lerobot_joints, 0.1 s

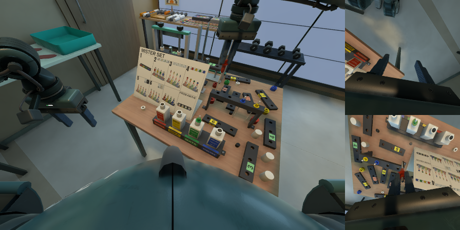R joints 118 30 -111 70 -65 92 -142, 552 -201 339, 1 0 -100, 2 100 0, 12. L joints 113 76 -106 130 -82 92 -127, 337 300 233, 1 1 -100, 0 100 1, 70. Torso joints 384. Base. Head 0 50. Camera 106 0 547, 64 0 -77, 0 -100 0
{"right_j1.pos": 117.9, "right_j2.pos": 29.5, "right_j3.pos": -110.7, "right_j4.pos": 69.9, "right_j5.pos": -65.4, "right_j6.pos": 92.4, "right_j7.pos": -142.3, "right_grip.pos": 11, "left_j1.pos": 112.7, "left_j2.pos": 76.3, "left_j3.pos": -105.5, "left_j4.pos": 129.6, "left_j5.pos": -82.4, "left_j6.pos": 91.6, "left_j7.pos": -127.3, "left_grip.pos": 63, "t1.pos": 383.9, "forward.pos": 0.0, "left.pos": 0.0, "turn_left.pos": 0.0, "pan.pos": 0.0, "tilt.pos": 50.0}

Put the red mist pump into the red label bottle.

{"right_j1.pos": 116.9, "right_j2.pos": 24.7, "right_j3.pos": -109.0, "right_j4.pos": 71.8, "right_j5.pos": -64.8, "right_j6.pos": 90.7, "right_j7.pos": -135.6, "right_grip.pos": 9, "left_j1.pos": 112.7, "left_j2.pos": 76.3, "left_j3.pos": -105.5, "left_j4.pos": 129.6, "left_j5.pos": -82.4, "left_j6.pos": 91.6, "left_j7.pos": -127.4, "left_grip.pos": 63, "t1.pos": 383.9, "forward.pos": -0.2, "left.pos": -0.2, "turn_left.pos": 0.0, "pan.pos": 0.1, "tilt.pos": 49.9}
